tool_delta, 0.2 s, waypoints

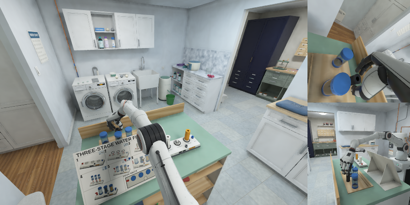R -308 673 769, 5 99 15, -95 -1 33, 50, tips 21 31 177, 34 102 178, 9 102 178, -14 57 94, -30 55 84. Base. Camera 1644, 0 48 88, 100 0 0

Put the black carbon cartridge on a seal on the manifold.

R501500504500500501501t500500500m500500500r500500500l500500500 B500499500
